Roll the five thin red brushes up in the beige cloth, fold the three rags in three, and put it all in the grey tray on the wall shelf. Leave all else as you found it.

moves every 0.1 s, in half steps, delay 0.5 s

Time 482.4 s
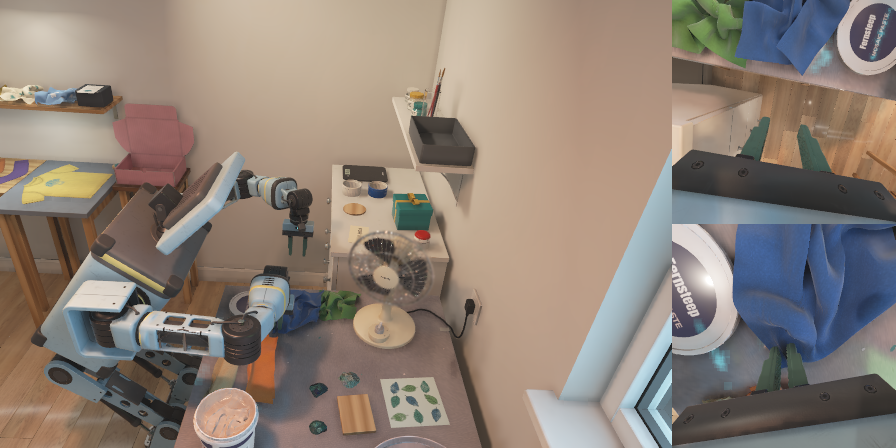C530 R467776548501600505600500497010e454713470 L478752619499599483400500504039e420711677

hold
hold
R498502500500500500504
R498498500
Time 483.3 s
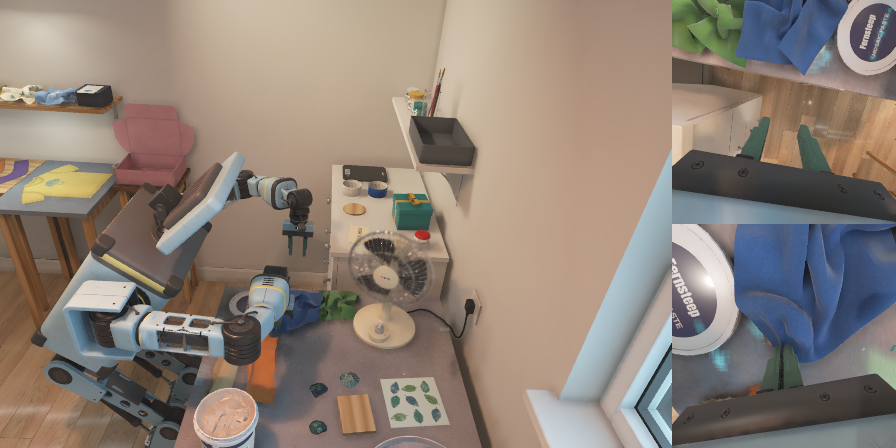C530 R467776548501600505600499497003e454713470 L478752619499599483400500504039e420711677

hold
R501490496506500501500 L501504488
R502482490510500500500 L500510475
R504480483511500499500 L500516467500502500500
R505482481508500500500 L499518463502504500500
R505484479506500501500 L499520461504504501500
R506486475504500501500 L500520459504504499500
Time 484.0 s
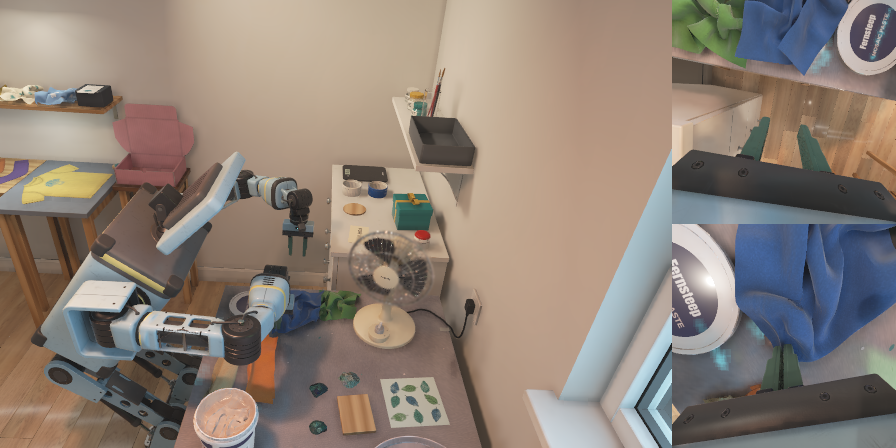C530 R467775548500600505600500497002e454713469 L478752619499599483400500503039e421711677

R504488474504500499500 L500520457502504499500
R504488476504500499500 L498518456502504500500
R503492478 L498518456504504501500
R503494480502500500500 L500520457504506499500e530498472
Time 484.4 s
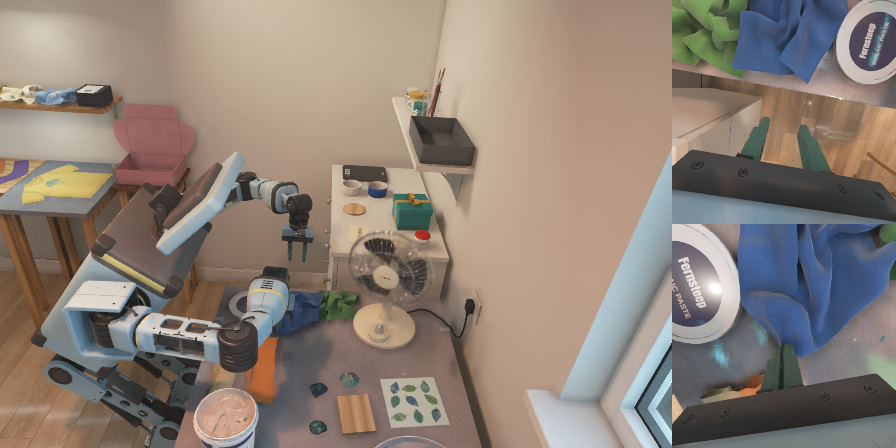C530 R468771545500599513600500497002e452712461 L478755612499599484400500505039e425712673

R500496482 L501520455504506499500
R500496482 L501518455504504499500
R500498482502500500500 L499520454504504499500
R502498484 L500518459504504499500
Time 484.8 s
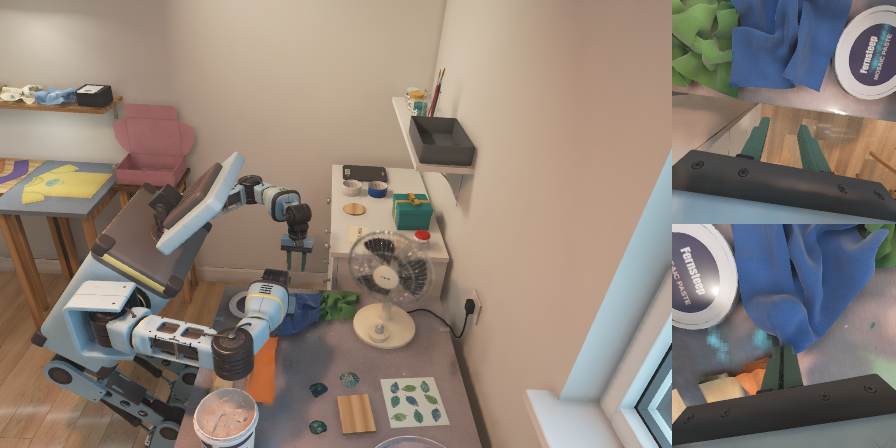C530 R469768539501599516600500497002e451712455 L478759603498599486400499508039e431714668

R500498490 L500510473
L500504492500502500500
hold
hold
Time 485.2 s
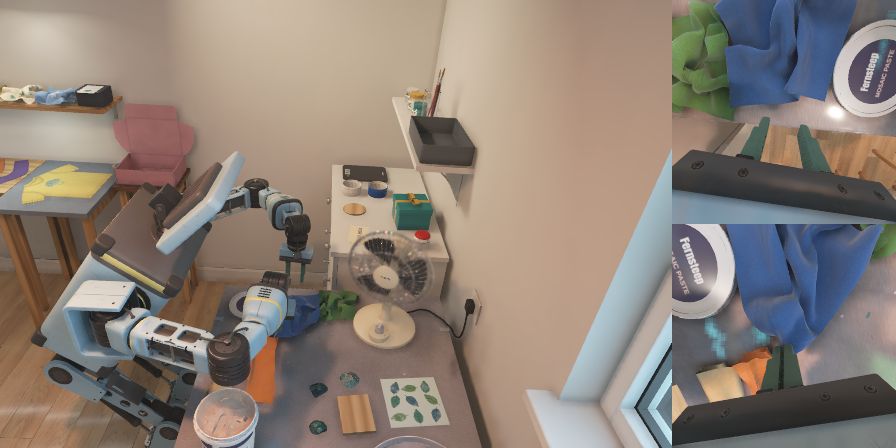C530 R469767535501599516600500497002e449712451 L478764593498599490401500512039e438714662

hold
R513500491 L499498494
R525498481 L501496488498500500500
R531496475 L503496480
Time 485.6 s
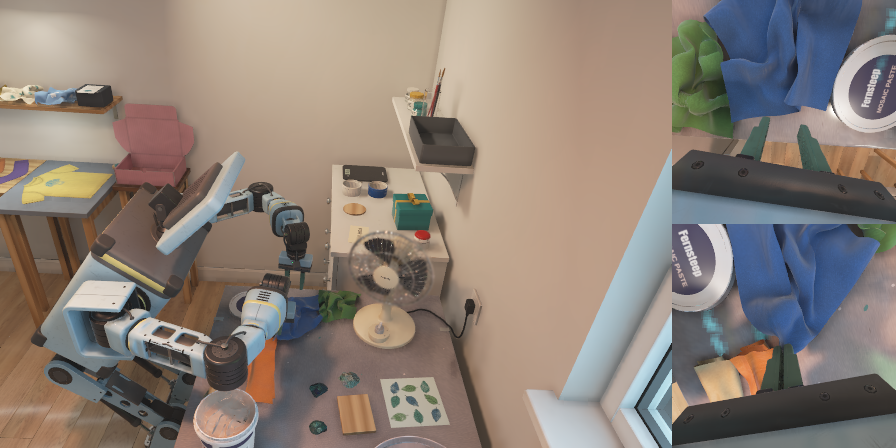C530 R469767534500598517600500497002e449712450 L478766589498600492401500514039e440715659

R530496470 L502498476498498501500
R531496465 L502498467498496501500
R531496458502500499500 L501498461498494500500
R530498452 L501498453498494500500
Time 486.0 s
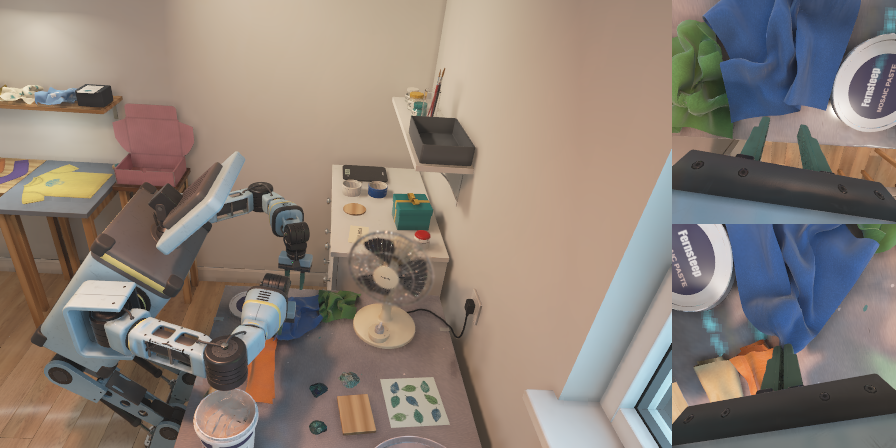C530 R471767532500599517600500497002e448712449 L478765588499600491401500514039e440715659

R527500449502500500500e483496467 L503498447498492500500e523494465
R523500448502500500500 L503500445498490500500
R518498451 L501500445498486500500
R514500452502500500500 L500500442498484500500
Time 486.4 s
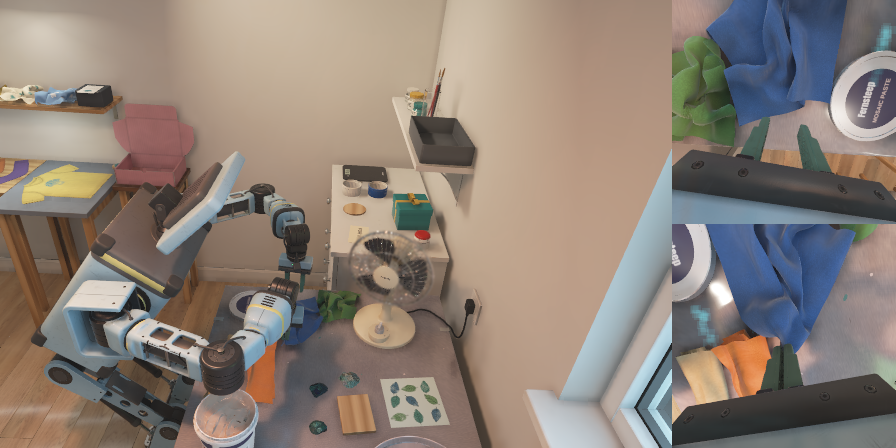C530 R477766526500598517600500497002e446712444 L479765582498599489401500512039e444715654

R511500457 L499502446500484500500
R505500472 L500502467
L501500488
R500500500
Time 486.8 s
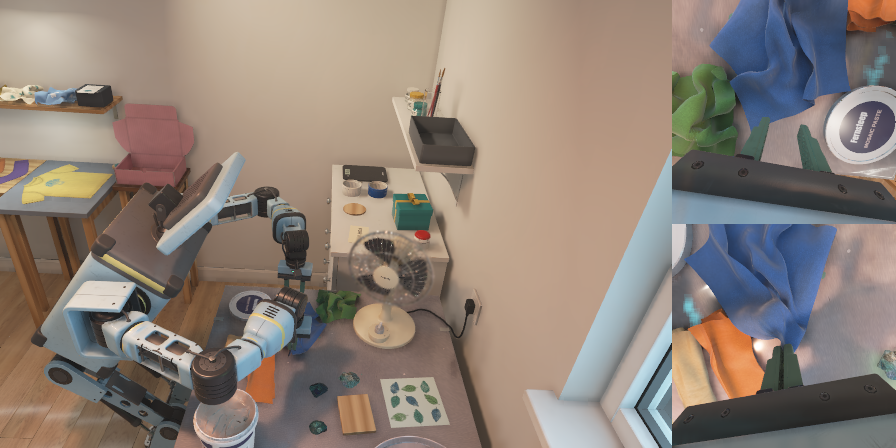C530 R483765515501598519600500497002e442712437 L479765571499599488400500505039e449714646

hold
hold
L480500483500490500500
L462498464500482500500
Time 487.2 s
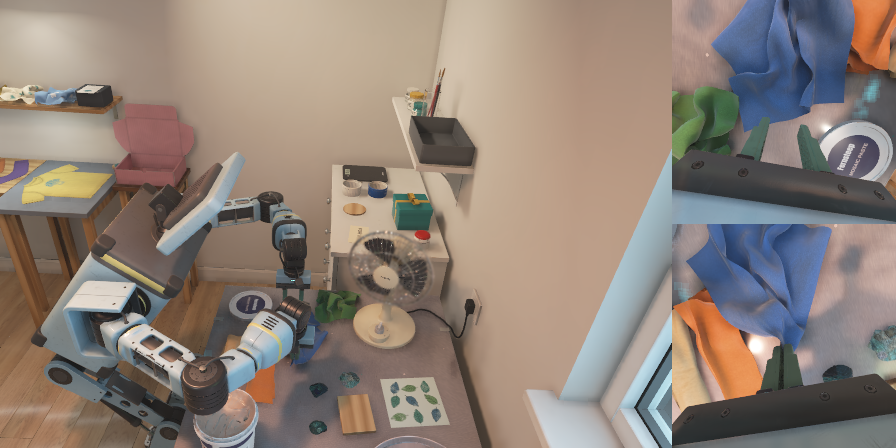C530 R485765507500598520600500497002e440713433 L479765562500599488400500497039e452714640

L457500456500480500500
L461504459500480500500
L462512464500482500500
L463518466502484500500e510500469
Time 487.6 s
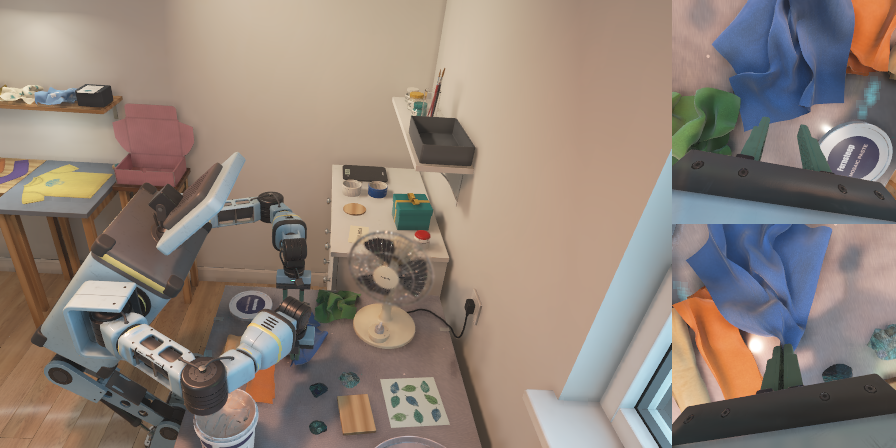C530 R485765507500598520600500497002e440713433 L479765562500599488400500496039e452714639

L468524470502486500500e509502471
L471524474502488500500
L481516485502492500500
L495504495500496500500
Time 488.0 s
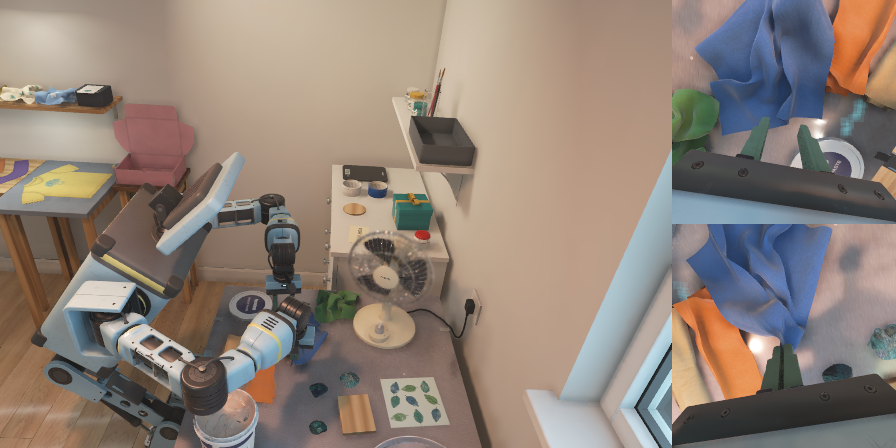C530 R485765507500598520600500497002e440713433 L470765553502599488402500481039e454715634

L500502500
hold
hold
hold
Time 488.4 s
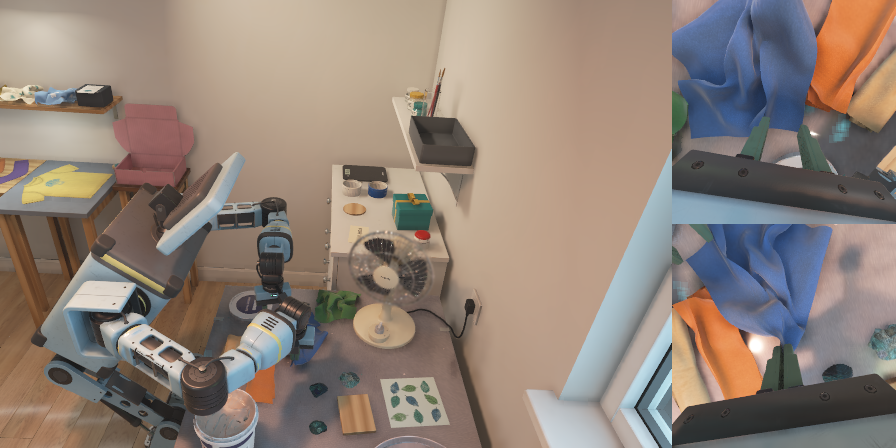C530 R485765507500598520600500497002e440713433 L463770547503599490404500471039e456715628

L500508500502500500500
L498518500504500501500
L498522500504500501500
L499522498504500501500
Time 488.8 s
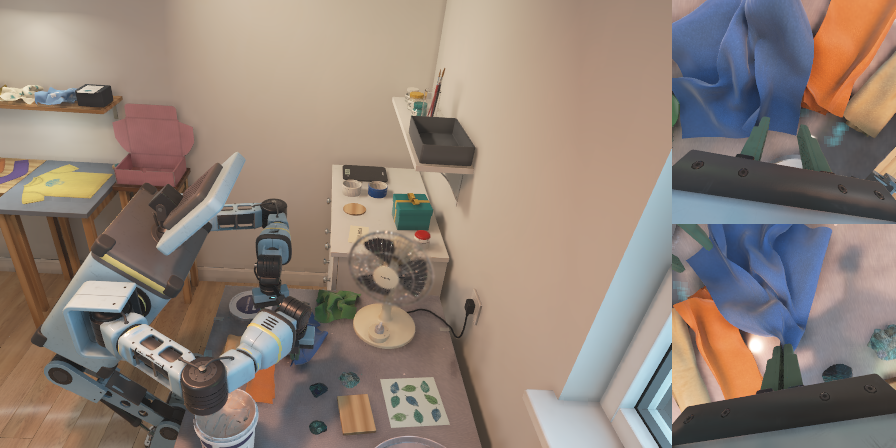C530 R485765507500598520600500497002e440713433 L463770546503599490404500470039e456716628

L500522498506500501500
L500520500
L500512500
hold
L498508500501500502500
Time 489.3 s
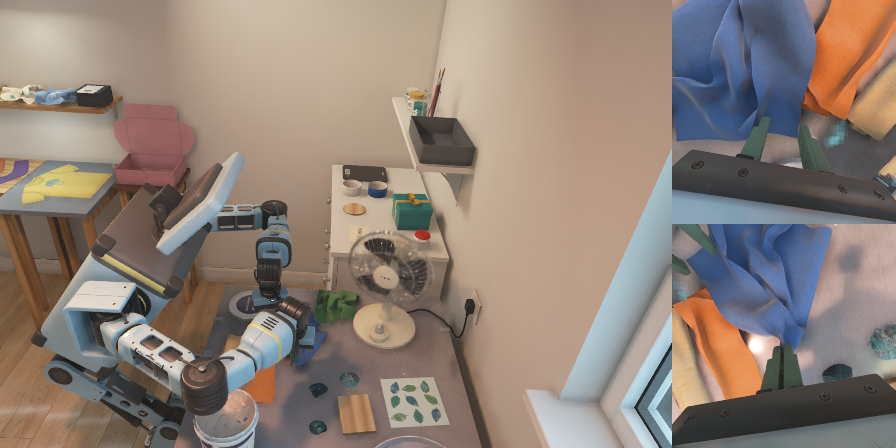C530 R485765507500598520600500497002e440713433 L463774546502600492405500470039e456718627

hold
hold
hold
L500506500498500501497
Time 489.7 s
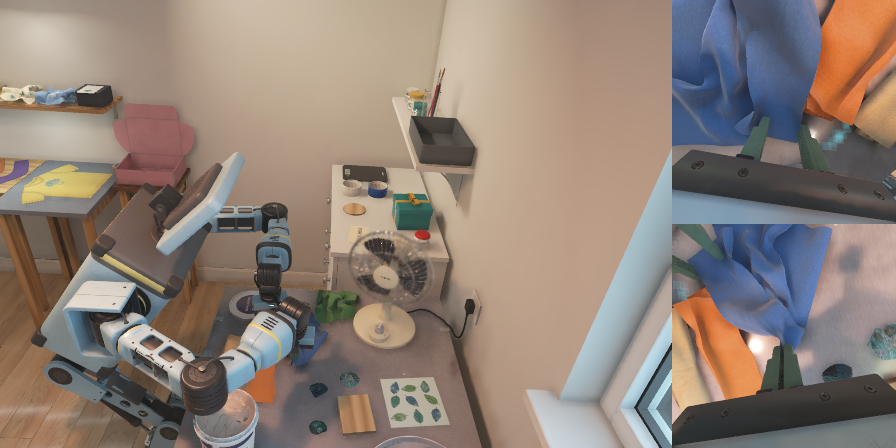C530 R485765507500598520600500497002e440713433 L463776546502600495404501470039e457718625

L500506500498500501496
hold
L498508500500500502497
hold
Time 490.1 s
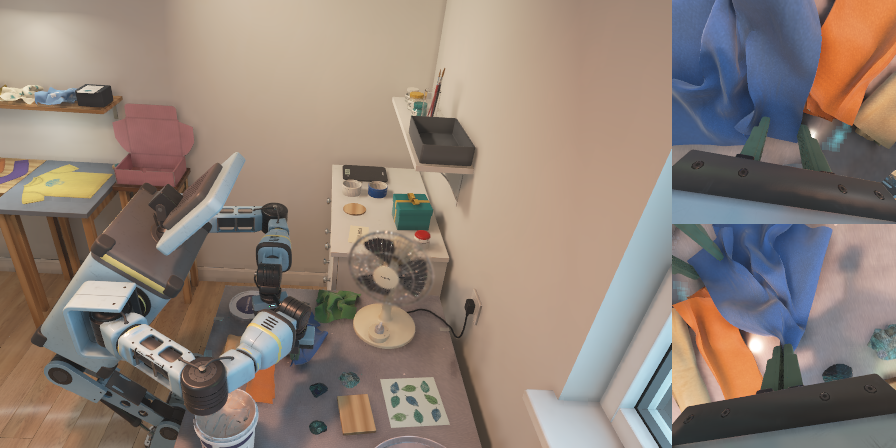C530 R485765507500598520600500497002e440713433 L463776546502600496405501470040e457718625

L498508500500500502497
hold
L498508500500500502497
hold
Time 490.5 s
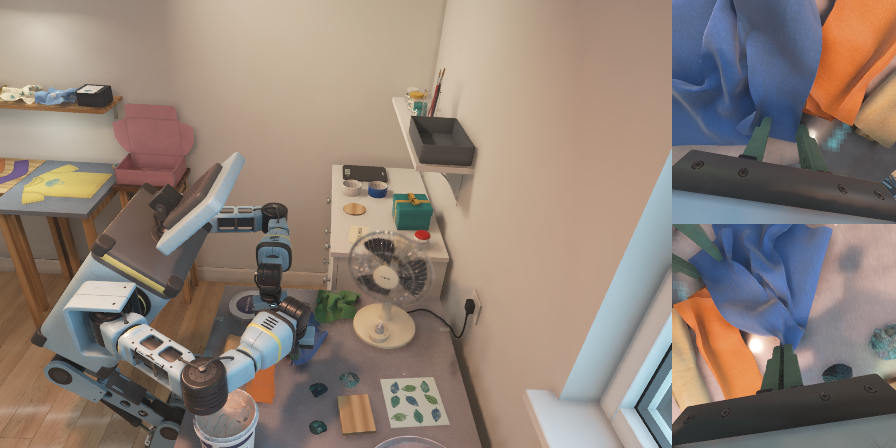C530 R485765507500598520600500497002e440713433 L463776546502600495405500470033e457718625

L498508501500502502497
hold
L498508500500500502497
hold
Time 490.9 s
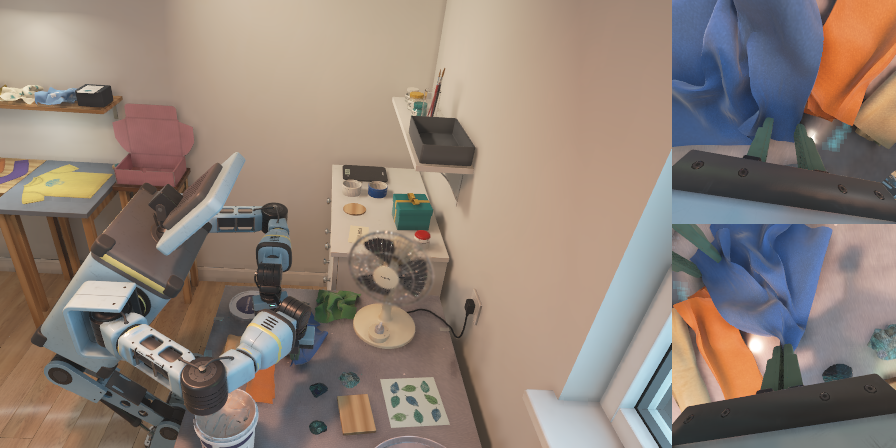C530 R485765507500598520600500497002e440713433 L463776546502600495405500470028e457718625

L498508500500500502497
hold
L498508500500500502497
hold
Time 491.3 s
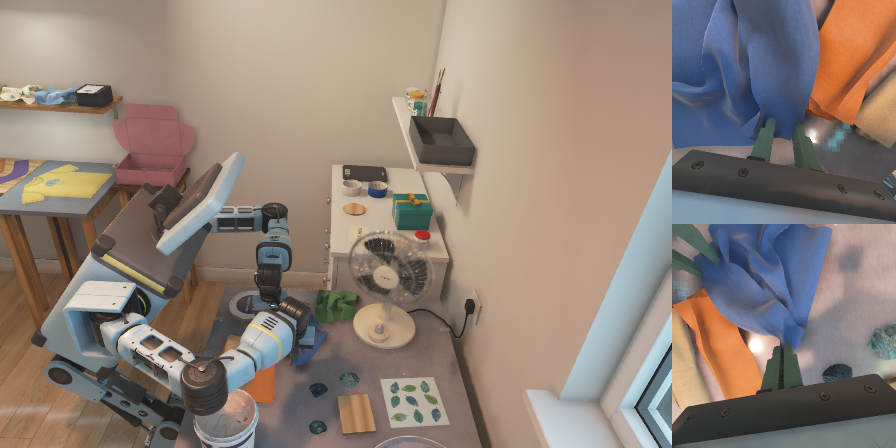C530 R485765507500598520600500497002e440713433 L463776546502600495404500471022e457718625

L498508501500500502497
hold
L498508500500500502497
hold
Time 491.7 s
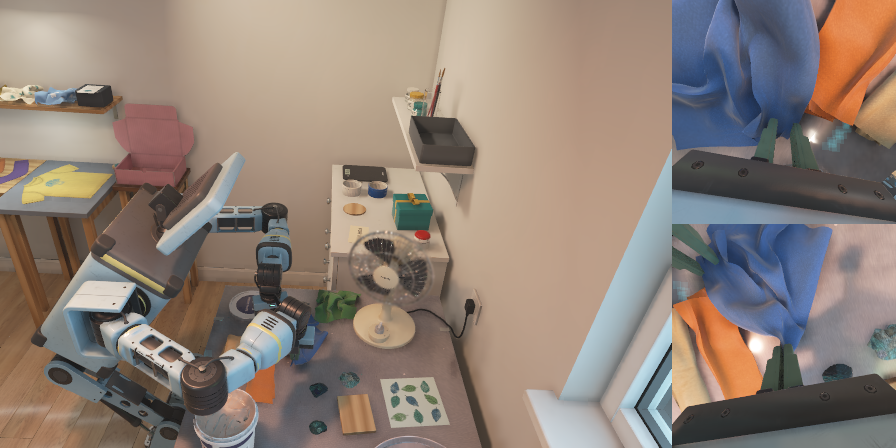C530 R485765507500598520600500497002e440713433 L463776546502600495404500471017e457718625

L498508500500500502497
hold
L498508500500500502497
hold
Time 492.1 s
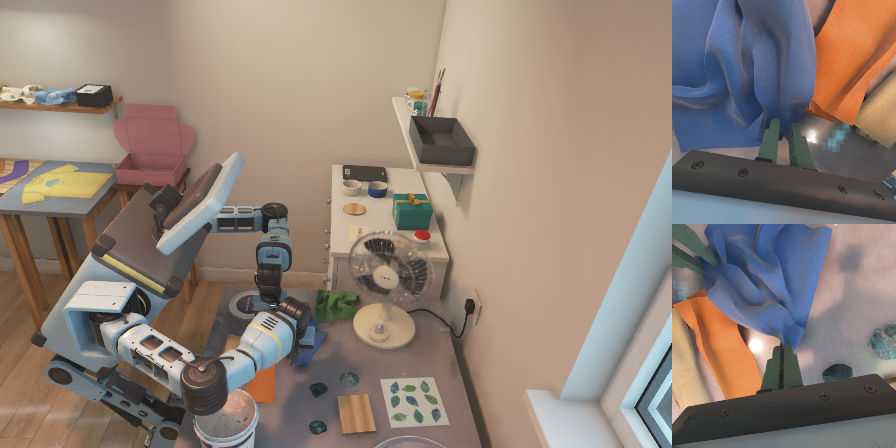C530 R485765507500598520600500497002e440713433 L463776546502600495404500471012e457718625

hold
hold
hold
R502492499501500496500 L506486501495504495497
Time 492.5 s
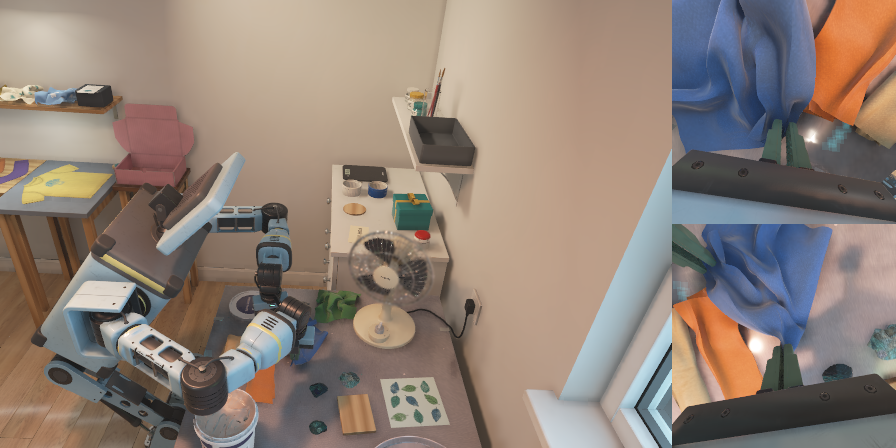C530 R485765507500598520600500497002e440713433 L463776546502600495404500471004e457718625

R505482497500500492500 L516466504492508490500
R507476498499500487500 L523452506493512488500
R507476498499500487500 L527454509495512488500
R507474496499500489500 L533456508497512487500
R508472494499500489500 L537456509497512487504
R507470496497500487500 L537456509497514487500
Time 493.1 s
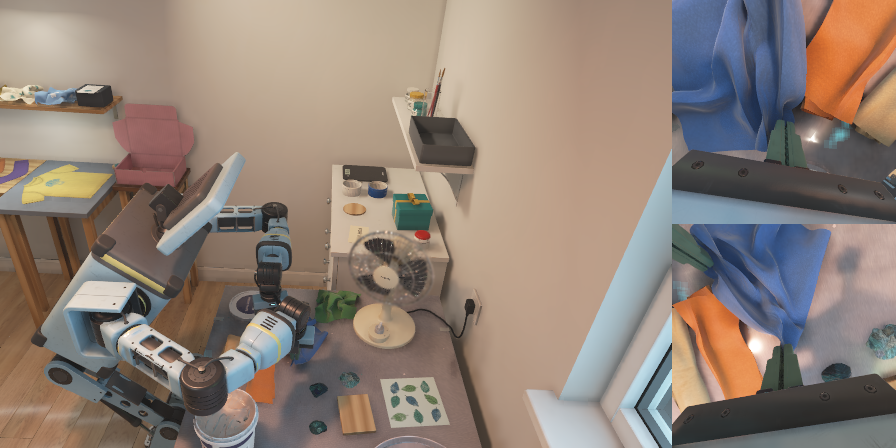C530 R485764507503598520600497497002e439712432 L465773546505600492404503473002e456717627

R507468496498500485500 L537454507498514485500
R507462496498500483500 L540452506498514483500e494466509
R510458494500502482500 L542448506498514481500e493466513
R509454496499500479500 L544444507499514479500
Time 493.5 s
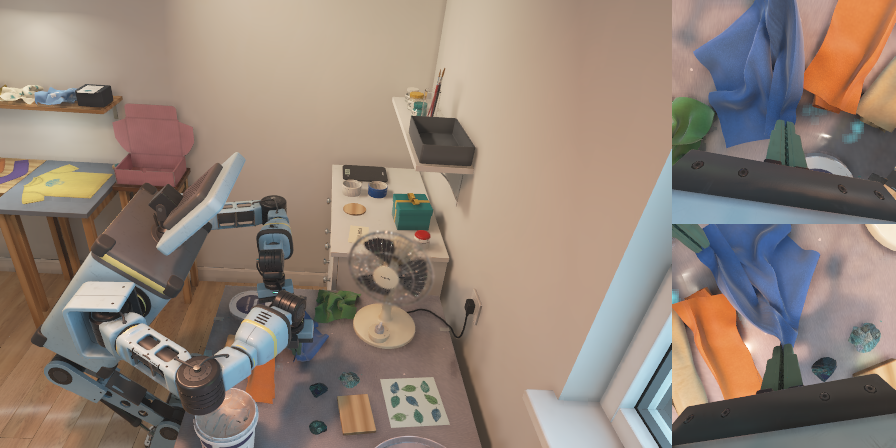C530 R487758506512597519599489497002e438709431 L471763548514598488402511482002e455712631

R507454496499500479500 L544444505498514477500
R509448496499500477500e488474489 L542440504498514477500
R509448496499500477500e486472490 L538442503498514477500
R513446499499500477500 L534442502499510477500
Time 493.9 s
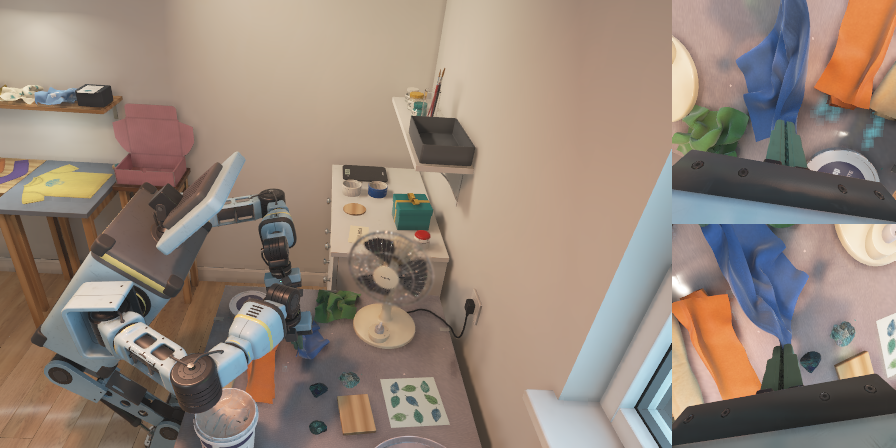C530 R488750505524595518597476497002e436705429 L480753550524596485403523492002e454705633

R515446499499500479500 L533444502499504477500
R517444498499500479500 L531444501499500479500
R517444498499500477500 L529444501499500479500
R516442500499500477500 L527442498499500477500
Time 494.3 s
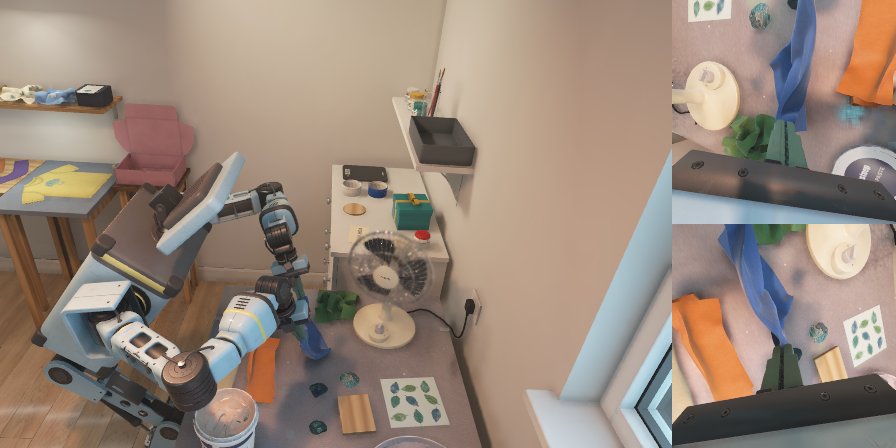C530 R490739504539590517592461497002e434701427 L489740551538590480408539502002e452701636

R516446500499500479500 L523446498499500479500
R510466500499500487500 L515466499499500487500
hold
L502500500500500498500
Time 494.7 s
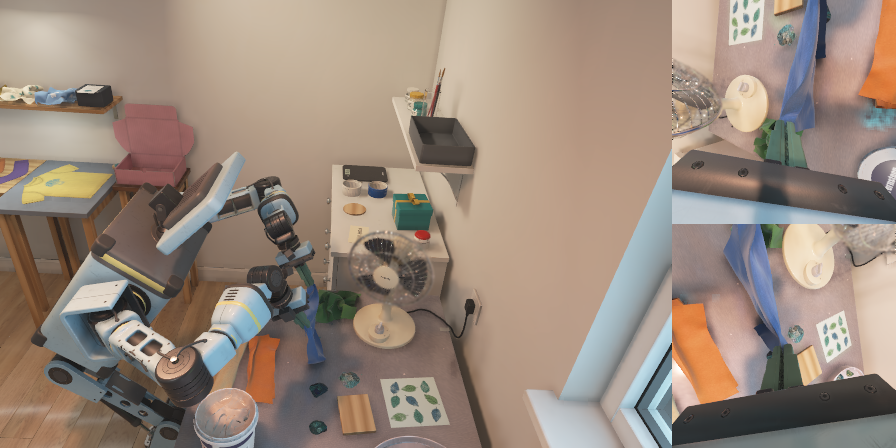C530 R493727504553583517584446497002e432697426 L495728551551583479415553503002e451696636

hold
R500500500
hold
hold
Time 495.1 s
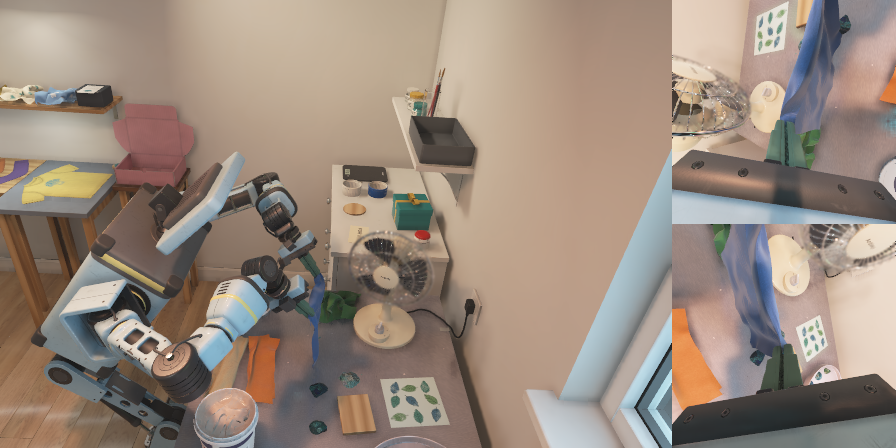C530 R495720504561578517579439497002e431695426 L498721551559578479421561503002e450693636

hold
hold
hold
hold
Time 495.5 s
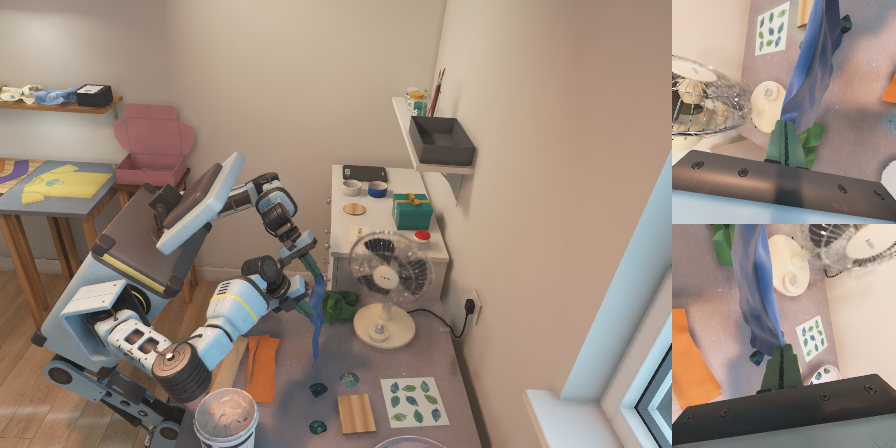C530 R496720504561578517579439497002e431695426 L498721551560577479421562503002e450693636

hold
hold
hold
hold
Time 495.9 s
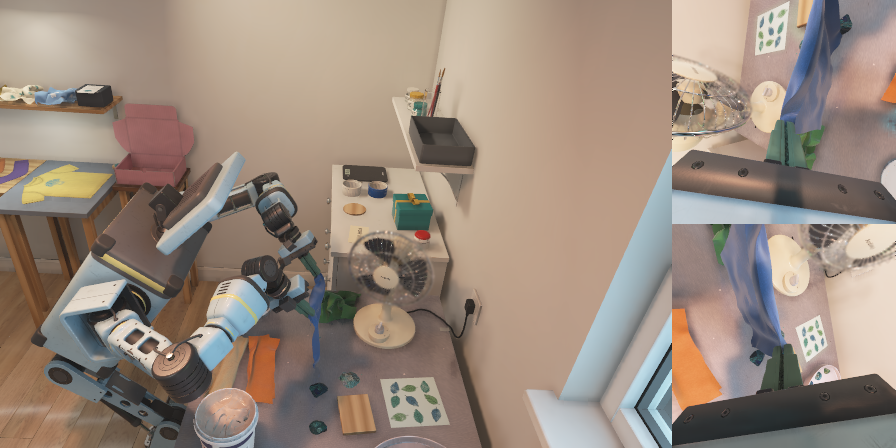C530 R496720504561578517579439497002e431695426 L498721551560577479421562503002e450693636

hold
hold
hold
hold
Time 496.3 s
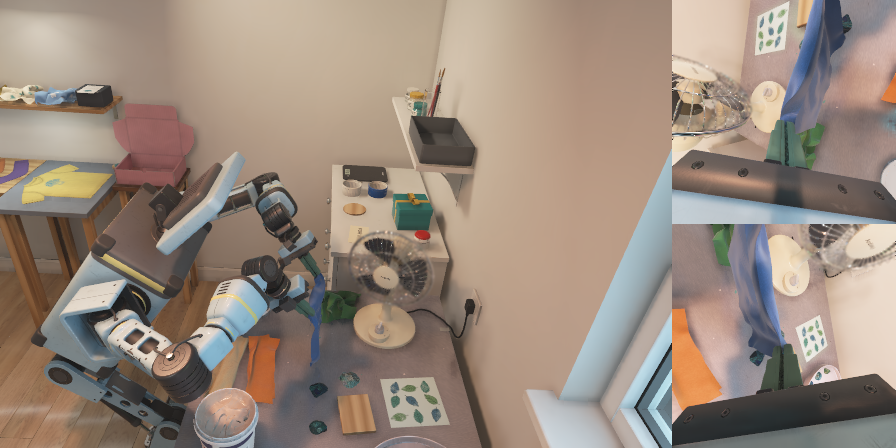C530 R496720504561578517579439497002e431695426 L498721551560577479421562503002e450693636

hold
hold
hold
hold
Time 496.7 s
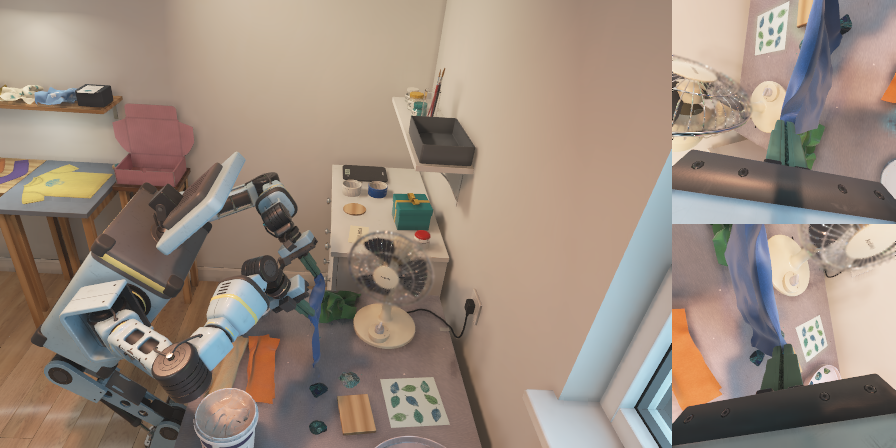C530 R496720504561578517579439497002e431695426 L498721551560577479421562503002e450693636

hold
hold
hold
hold
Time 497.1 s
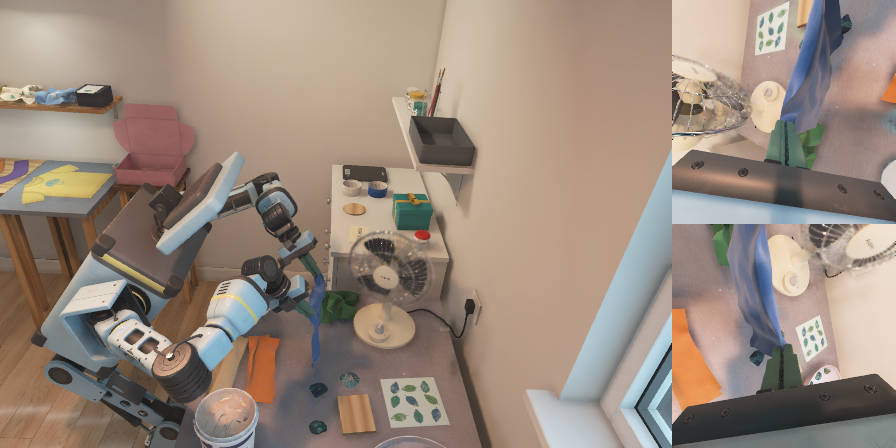C530 R496720504561578517579439497002e431695426 L498721551560577479421562503002e450693636

hold
hold
hold
hold
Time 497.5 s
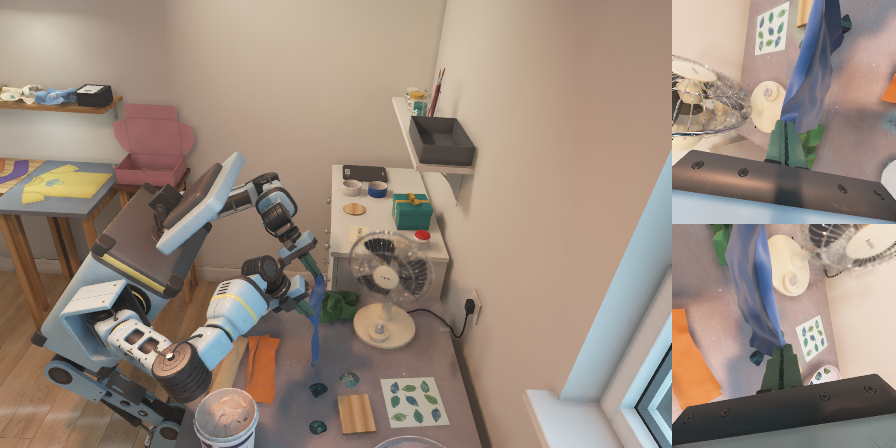C530 R496720504561578517579439497002e431695426 L498721551560577479421562503002e450693636

hold
R502502499500500498500 L500502498
R503502497 L503504497
R503504495500500498500 L503504495499500498500
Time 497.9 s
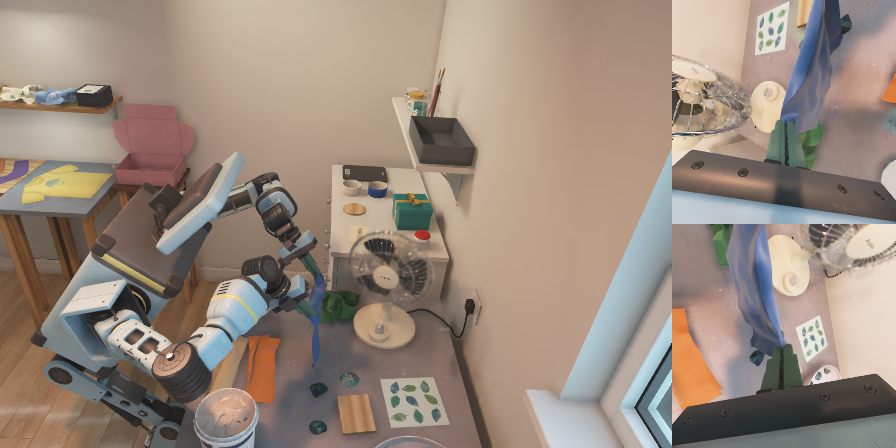C530 R496720504561578517579439497002e431695426 L498721551560577479421562503002e450693636

R503504495500500498500 L503504497499500496500
R503504495499500498500 L503504497
R503504497499500496500 L503502497500500498500
R503504497 L503502495500500498500
R503502497500500498500 L503502495
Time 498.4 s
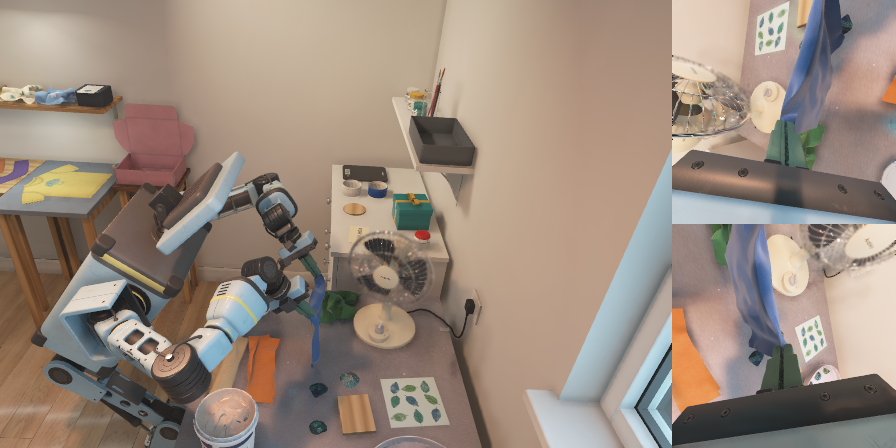C530 R496720504562577517578438497002e431695426 L499721550560577479422562503002e451693636

L502502499500500498500
R500500498
hold
hold
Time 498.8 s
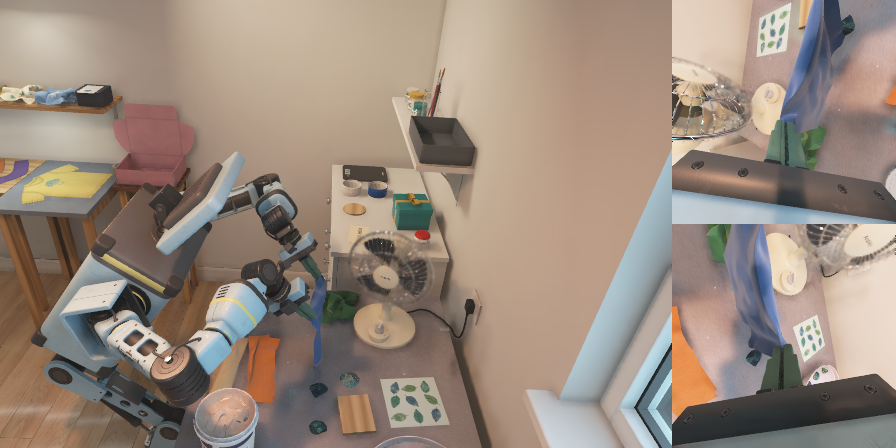C530 R497721503563576517577436497002e431696425 L499722550562576479423563503002e451694635

hold
hold
hold
R531502499500500492500 L532500497500500492500
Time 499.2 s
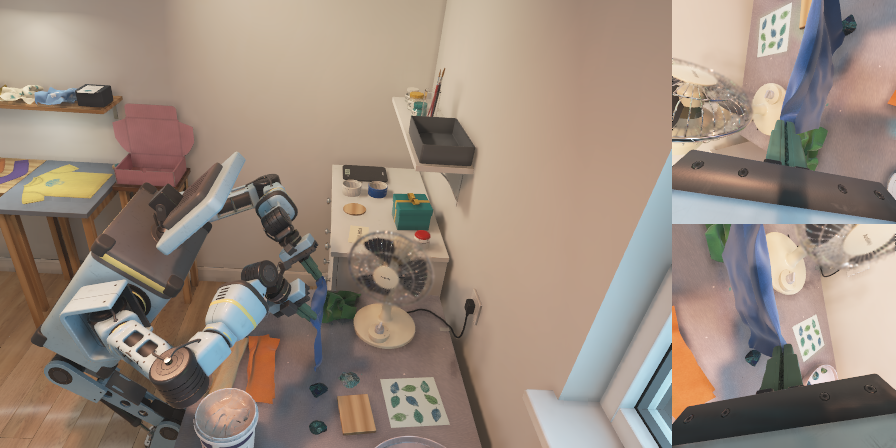C530 R497721502564575517577436497002e430696425 L500722549562575479423564503002e451694635

R562504499500500484500e510506509 L563502497500500484500
R577506496498500481500 L575506496498500481500
R565508497498500483500 L565508497498500483500
R508526500500500500500 L508526500500500500500e502510500
R448542502502500517500 L448544502500500516500e498506510
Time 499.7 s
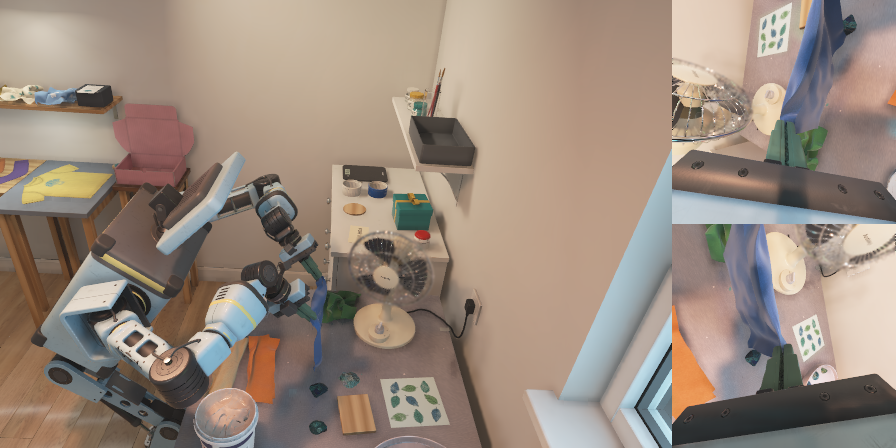C530 R499721502565574517575434497002e431697425 L502722549564574479425566503002e451694635

R423556502502500527500e490506489 L423556504502500527500e497510512
R425564502501500531500 L427566505502500533500e501516511
R435566503502500535500 L437568503502500535500
R442564502502500535500 L442564502502500535500
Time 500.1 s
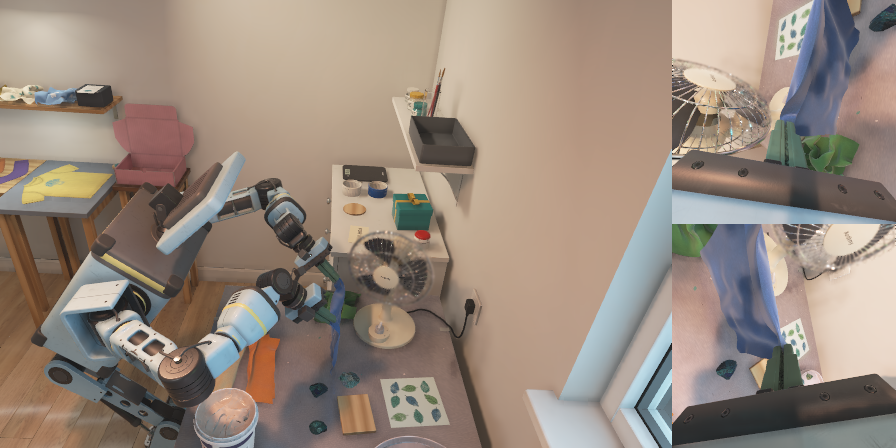C530 R510724502571569516570429498002e433699427 L513725549569569479430571502002e453697633

R444556503502500535500 L442554500502500535500
R442558502501500537500e502508500 L442556502501500537500
R442556502501500537500 L442556502501500537500
R442556502501500537500 L442556502501500537500
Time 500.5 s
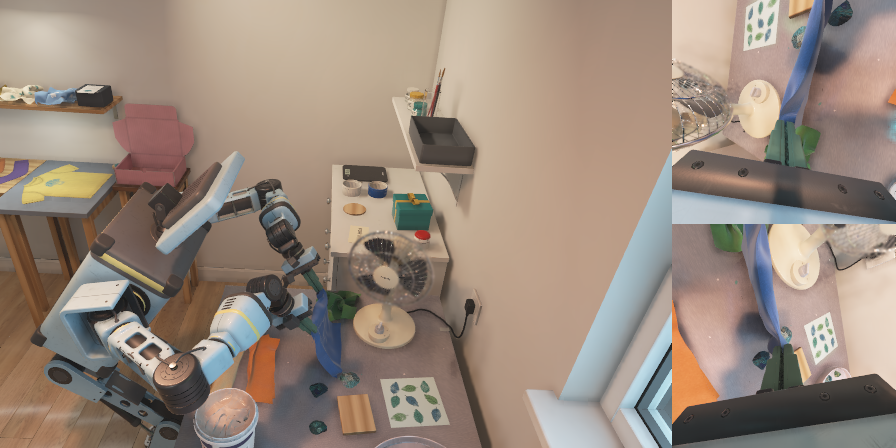C530 R495738502554582517584445497002e431702424 L498739549553582479416554503002e452701635

R442554502501500539500 L442556502501500537500
R448548502502500535500 L448548502502500535500
R467530502501500523500 L467530502501500523500
hold
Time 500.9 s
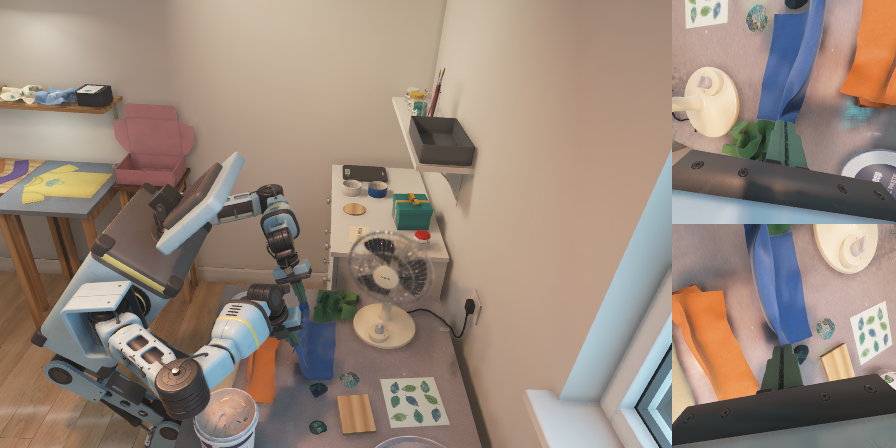C530 R483750503531593518595469496002e432705424 L485750550529593480405530503002e453706635

hold
hold
hold
hold
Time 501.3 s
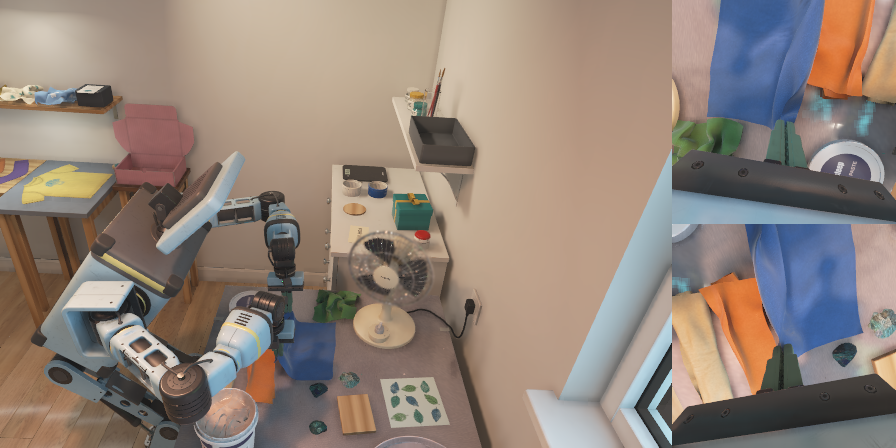C530 R472759503508598518600492496002e433709424 L475760550507598480400507503002e454712635

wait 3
R496506499500500510500 L496506499501500511500
R492512500499500520500 L490512500503500519500
R490514500500500525500 L487514501504500524500
R487514501498500524500 L489512501504500524500
R487512501498500524500 L490514500502500523500
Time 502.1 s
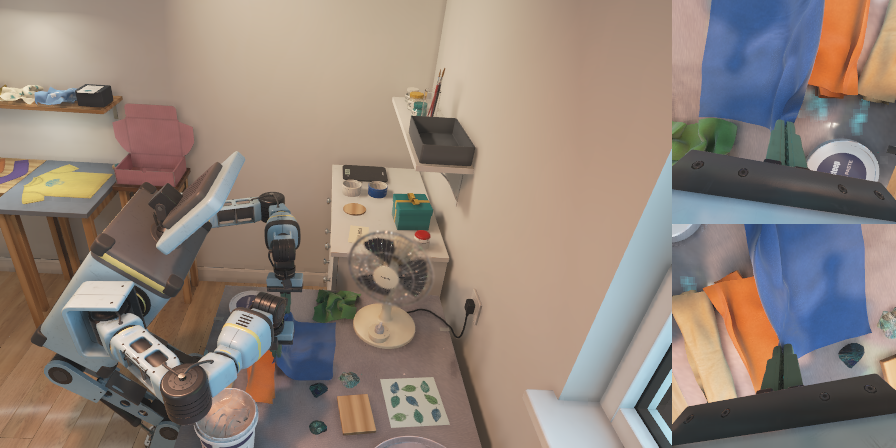C530 R472759503508598518600493496002e433709424 L475760550506598480400507503002e454712635

R489514501499498522500 L490516500502500523500
R492514500499500522500 L491516502502500523500
R490516500498500524500 L490516500502502523500
R488520499498498526500 L488522499504502526500
